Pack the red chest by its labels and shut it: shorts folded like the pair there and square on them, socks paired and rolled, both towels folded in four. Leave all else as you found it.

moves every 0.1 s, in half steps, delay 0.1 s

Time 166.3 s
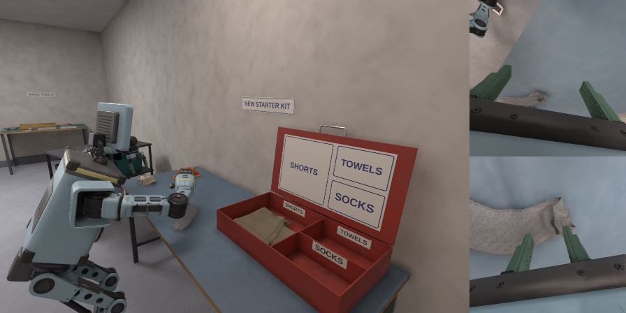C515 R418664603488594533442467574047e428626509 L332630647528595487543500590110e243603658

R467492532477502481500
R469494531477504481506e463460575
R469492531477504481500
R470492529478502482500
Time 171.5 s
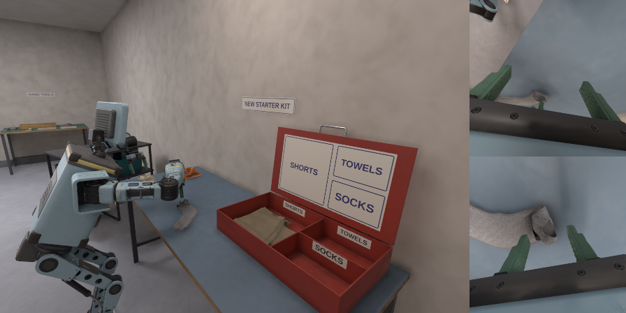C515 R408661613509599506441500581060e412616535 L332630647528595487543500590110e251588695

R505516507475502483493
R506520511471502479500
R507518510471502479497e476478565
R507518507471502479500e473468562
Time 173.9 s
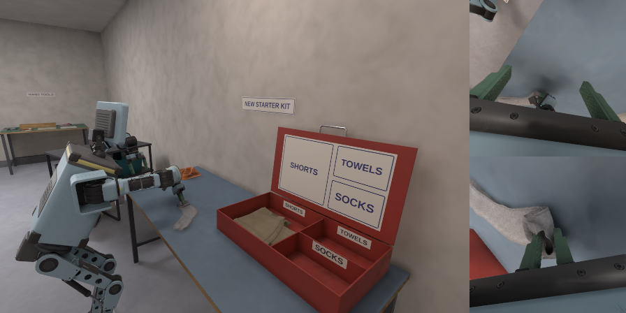C515 R412677614538584463452553570020e400611561 L332630647528595487543500590110e251588695

R505508494500500500495
R504506496500500500495
R503504497
hold
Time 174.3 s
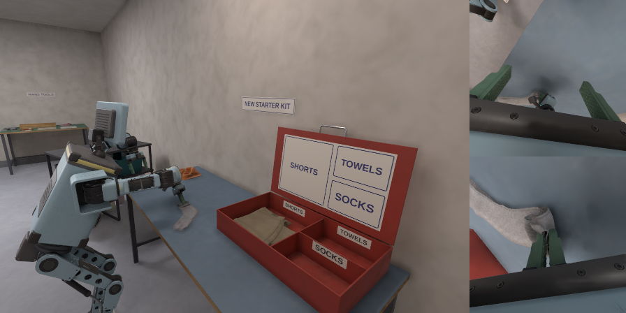C515 R413678614539584463452553570006e400612561 L332630647528595487543500590110e251588695

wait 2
R501498496510498509500
R503492494523498519500
R503490494526498522500
R503488494526496522500e531492436
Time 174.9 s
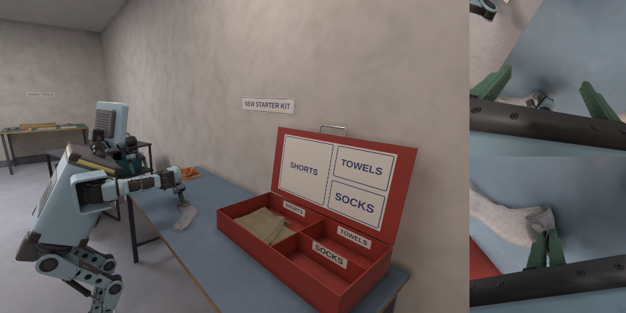C515 R413677613533589470448544573006e404611555 L332630647528595487543500590110e251588695

R500486494526496522500e529494437
R501486496526498522500e524500438
R501490496526498522500
R503492494528500520500
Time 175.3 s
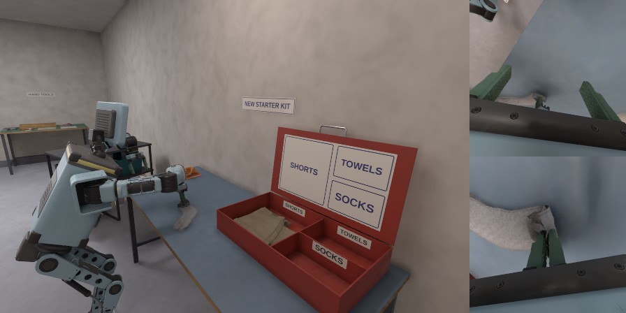C515 R414674612519598490441520578006e410610542 L332630647528595487543500590110e251588695

R504494493528500520490
R505494494529498521500
R504496493528498523500
R505494494526500522500
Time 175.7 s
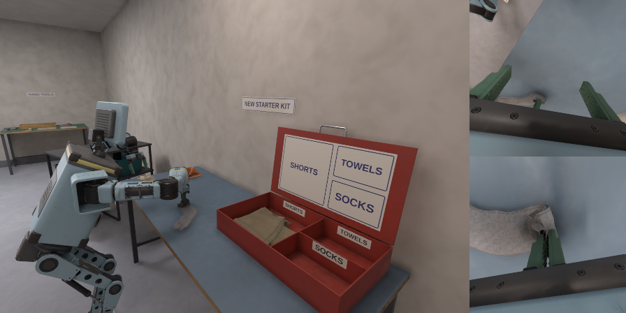C515 R415672610503599511439493579005e414614528 L332630647528595487543500590110e251588695

R505494494528500520500
R504494493528500520500e502518445
R505496491526500519500e501514452
R507500493525500517500e497524453
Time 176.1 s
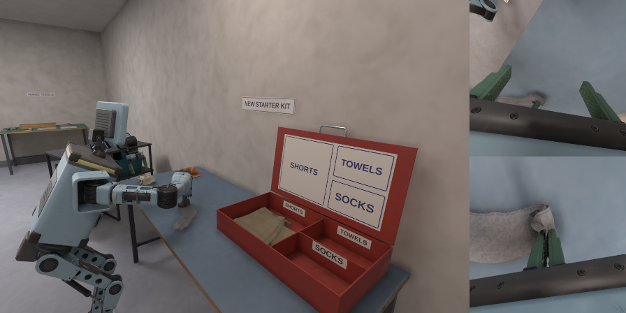C515 R416671609488594531442468575005e415618516 L332630647528595487543500590110e251588695

R507500493525500517500e495526458
R504502493523500516500
R504502493523502516500
R505500491525502517500
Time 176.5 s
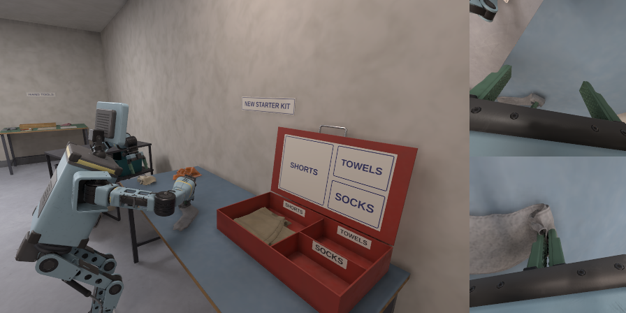C515 R417671607477585547447448567005e414623506 L332630647528595487543500590110e251588695

R507502490525500517500
R507502493522500515500
R504502496513502509500
R501500499
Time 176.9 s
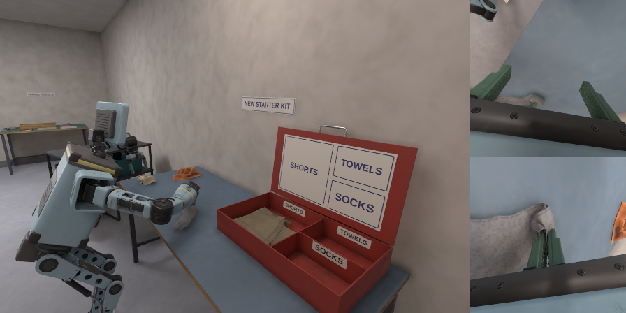C515 R419671605468572561455431557005e412629499 L332630647528595487543500590110e251588695

hold
R499500501
hold
R500500500501500501500
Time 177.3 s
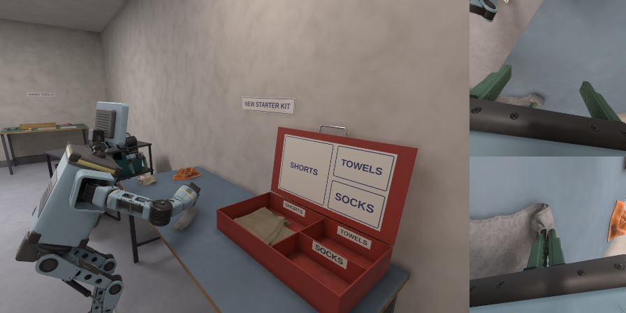C515 R419671605467571563456430556005e412630498 L332630647528595487543500590110e251588695

R504502496509502505500
R508504488516504509500
R511504485517504511500
R511502485517506511500
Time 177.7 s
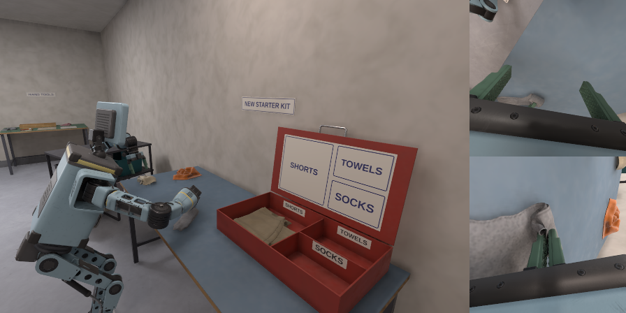C515 R420672603465564568461424551005e411632496 L332630647528595487543500590110e251588695

R508506488514506508500
R507510490510504507500
R505510488509504505500
R504508490507504504510
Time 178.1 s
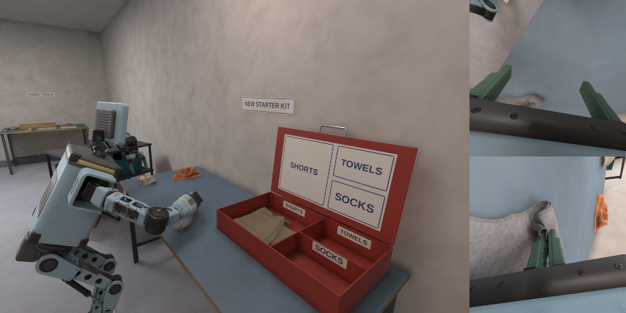C515 R422673601464556575466418546005e408636491 L332630647528595487543500590110e251588695

R500502497504502501505
R499498501501500501510
R497494503
R499494501
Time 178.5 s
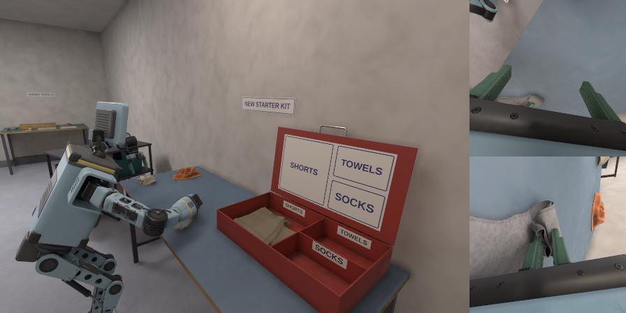C515 R422674600464553577469415543020e407637489 L332630647528595487543500590110e251588695

R504494493494500497500
R509498481488502495500
R512500475486502492500e505472488
R513498477486500492500
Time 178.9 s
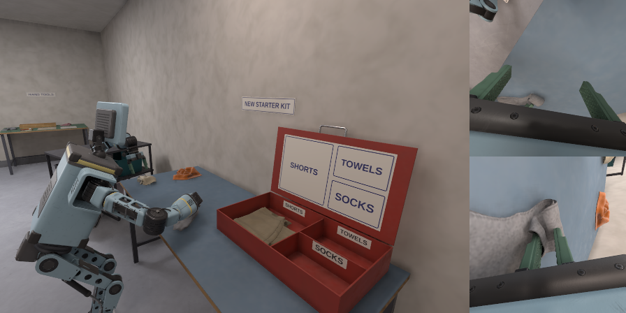C515 R423673597466558574467419548020e408635488 L332630647528595487543500590110e251588695

R512498478487500493500
R512498478486502492505
R507492487480502489500
R501484496474502487505
